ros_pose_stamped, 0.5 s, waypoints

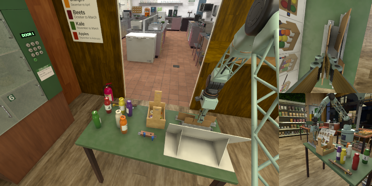R 831 -63 89, 0 0 -100, 100 1 0, 2. Base. Camera 65 231 814, 79 20 -57, 24 -97 0
pose: {position: {x: 0.8305, y: -0.0627, z: 0.0887}, orientation: {x: 0.704, y: 0.710, z: 0.000, w: 0.003}}
gripper: {position: 0.0020}
base: {forward: 0.0000, left: 0.0000, turn_left: 0.000}

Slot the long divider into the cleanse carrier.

pose: {position: {x: 0.8310, y: -0.0537, z: 0.1417}, orientation: {x: 0.737, y: 0.676, z: -0.003, w: 0.001}}
gripper: {position: 0.0004}
